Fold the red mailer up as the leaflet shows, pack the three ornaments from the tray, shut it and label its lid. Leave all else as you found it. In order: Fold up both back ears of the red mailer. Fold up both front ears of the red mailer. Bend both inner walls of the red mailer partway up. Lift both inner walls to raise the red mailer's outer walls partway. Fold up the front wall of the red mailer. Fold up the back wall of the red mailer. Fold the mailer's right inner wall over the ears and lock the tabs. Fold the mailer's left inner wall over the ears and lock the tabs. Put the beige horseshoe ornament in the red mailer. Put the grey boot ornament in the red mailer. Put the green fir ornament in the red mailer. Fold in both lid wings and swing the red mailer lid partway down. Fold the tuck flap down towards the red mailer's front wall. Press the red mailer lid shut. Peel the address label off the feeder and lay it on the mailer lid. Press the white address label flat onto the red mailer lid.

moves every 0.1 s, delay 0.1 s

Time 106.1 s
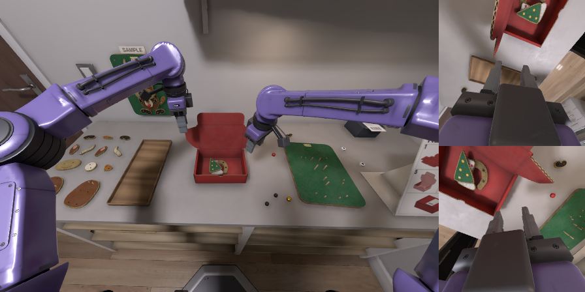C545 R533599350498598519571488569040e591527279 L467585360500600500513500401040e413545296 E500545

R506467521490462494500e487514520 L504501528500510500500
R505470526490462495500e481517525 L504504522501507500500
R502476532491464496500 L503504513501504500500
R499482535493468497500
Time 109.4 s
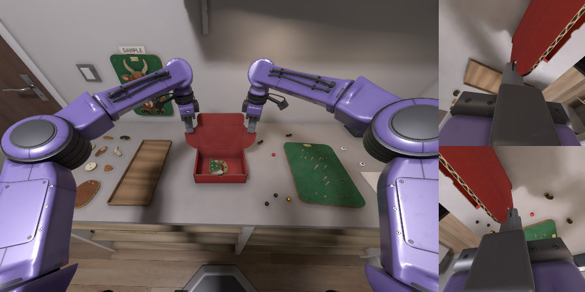C545 R532596367500600500539500592002e576539296 L470596367500600500538500407002e420549301 E500545

R489501490500555500500 L510500491500445500500e506482494
R488501492500555500500 L512500492500445500500e509483495
R487501494500553500500 L513500494500447500500e512484495
R487501496500550500500 L513500496500450500500e513485495
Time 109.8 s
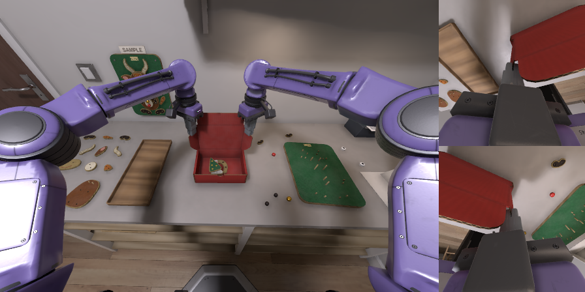C545 R529596363500600500588500547002e572532292 L473596364500600500588500452002e421543298 E500545

R489501496502541501500 L511501496502458499500
R492503493507531502500 L508503493506469499500
R495506485515518502500 L504506485515482499500
R498510478524508501500e513466459 L501510477524492499500e467478472
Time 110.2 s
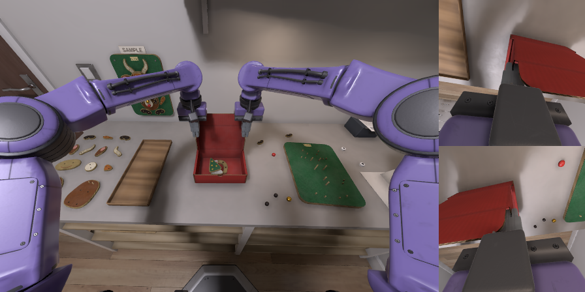C545 R525596362500600502600500498002e566527288 L477596362500600502600500501002e424537295 E500545

R499516472531502500500e508462448 L499516472530498499500e462478467
R499519471533500499500 L499519471532500500500e470479467
R500519475529499499500 L499519475528501500500e484481473
R500517480523498499500 L500517480523502500500e495485481
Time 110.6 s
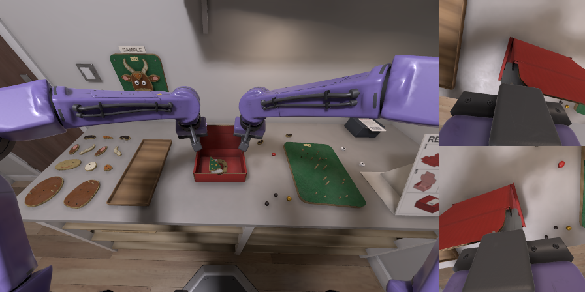C545 R524601353501592538599504488002e568514271 L477601353499592538599496511002e412529284 E500545

R501515485521498499500e444487459 L500516484520502500500e501488487
R502514488518499498500e453494470 L500514487517502501500e506490492
R502513490515498498500e470499484 L499513489514502502500e508493496
R502512492512498498500e484502496 L498512492512502503500e508496500
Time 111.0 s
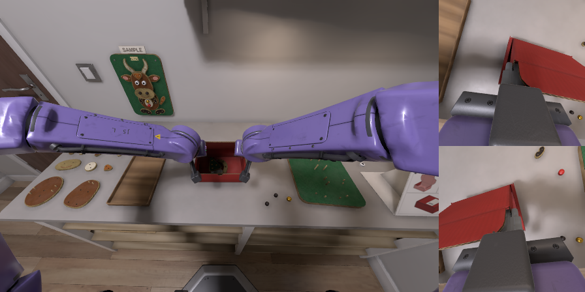C545 R524606347501580560599506491002e551507256 L477606347500580560600494508002e411524278 E500545

R502512493512497498500e499502507 L499511494512502503500
R501511494512497497500e513503518 L498511495512503504500
R501511495511496496500e521505525 L497510495511504505500
R500508498508497497500e517506521 L498507497508503504500
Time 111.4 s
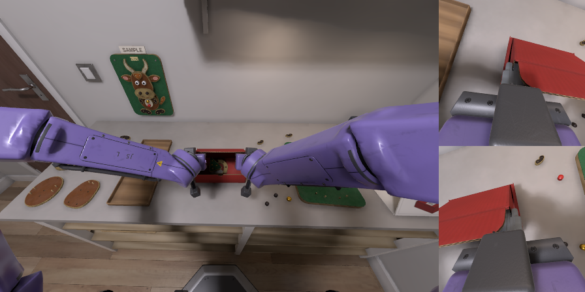C545 R525611343501569573600503496002e549508257 L477611343501569572600496503002e415523279 E500545

R500504500504498498500e510504513 L499504499505501502500
Re504502505
hold
hold
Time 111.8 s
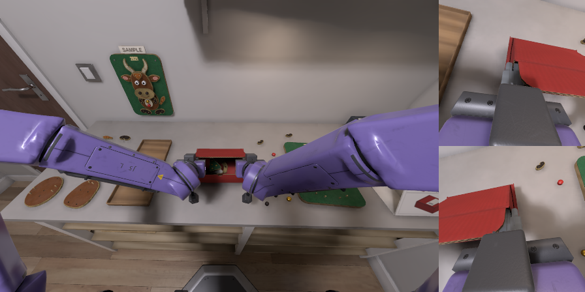C545 R525613342501562579600500500002e554509262 L477613342500562578600500500002e417523280 E500545

R500500500500500500520
hold
hold
hold
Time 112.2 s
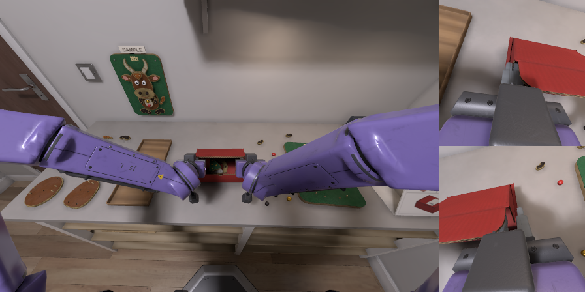C545 R525613342501562579600500500022e554509262 L477613342500562578600500500002e417523280 E500545

hold
R500494493e509497494
R501485483500500500540e522493486
R506477480496497497540e531490474
R512474485490491492540e549493476
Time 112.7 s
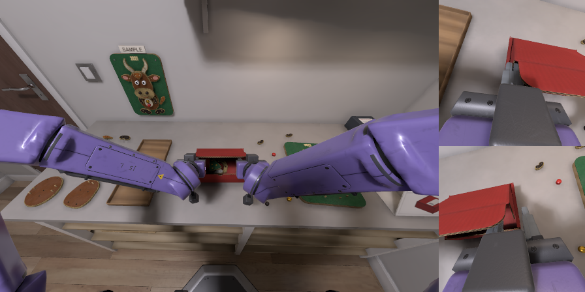C545 R525610338501562579600499500055e557508260 L477613342500562578600500500002e417523280 E500545

R515474492486487488532e565502485
R516474497483484486500e577514498
R515474501480481484500e577526511
R514472504478479482500e568535522
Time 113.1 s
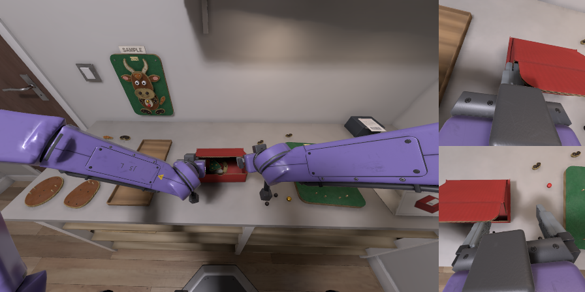C545 R530600335499574567598486517094e578508254 L477613342500562579600500500002e417523280 E500545

R501469512477475482500e543535536
R481466523477470482500e506526546
R461468530478466484500e473516554
R447474532479465485500e448509553
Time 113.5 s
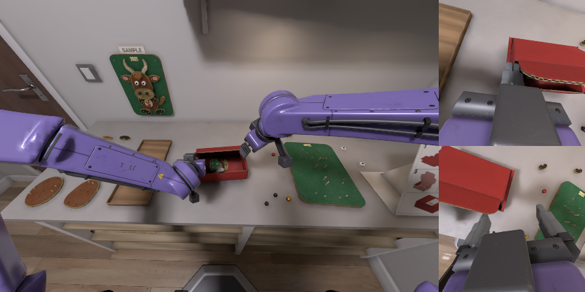C545 R529589341500590543581475553094e595520265 L476613343500562578600498501002e416523280 E500545

R446487524484470489500
R455502513490477493500
R471509504496486496500
R486507501
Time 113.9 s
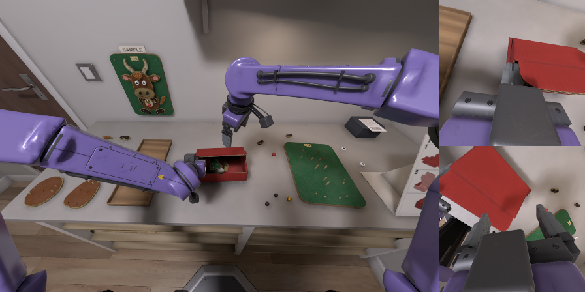C545 R512585348500597524553479582094e578523281 L477613342500562579600500500002e417523280 E500545

R496503500500498500500 L500500500
R499501500
hold
hold
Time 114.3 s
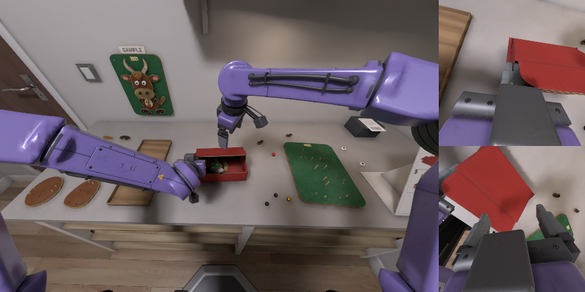C545 R509586348500597524550479584094e575524284 L476613342500562579600500500002e417523280 E500545

R500505497500499500500
R501513492500497500500
R501519489500496500500
R501519487
R501514490
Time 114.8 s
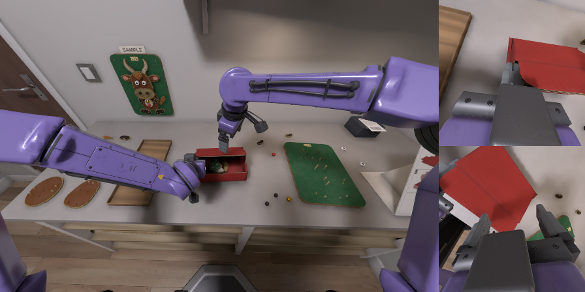C545 R510590346499597524548479585094e577525284 L476613342500562579600500500002e417523280 E500545

L500500500500500500520
hold
hold
hold
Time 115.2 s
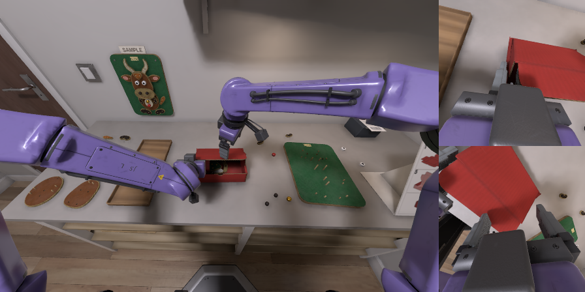C545 R510593343499597524547479586094e578525283 L476613342500562579600500500022e417523280 E500545

hold
L500494494
L500487484
L487480479495504503500
R500500499 L468477480487509507500e444501458
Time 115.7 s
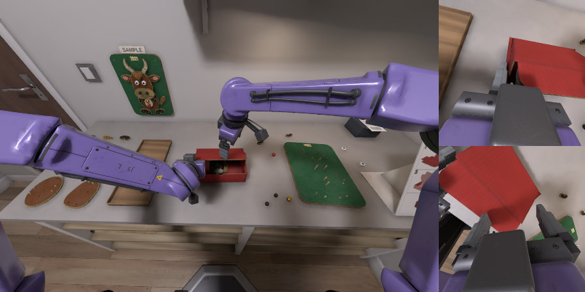C545 R510593343499597524547480586094e578525283 L476612341500562579600500500022e416522278 E500545

L460480495482518509500e422525463
L466488514480527509500e427544481
L477496533481533509500e451546501
L489501547483537509500e478539519
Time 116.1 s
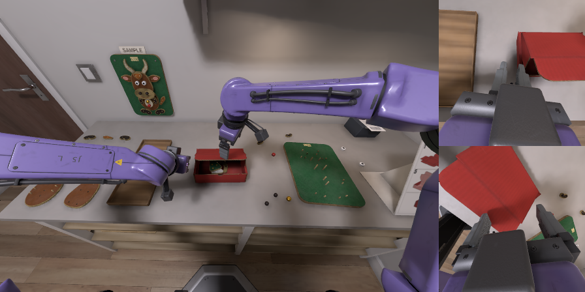C545 R510593343499597524547479586094e578525284 L466604337505573568599507485022e393528267 E500545

L499502554485541509478
R502501501 L505503557486543508500
L512505554487544507500
L528509547491541503500
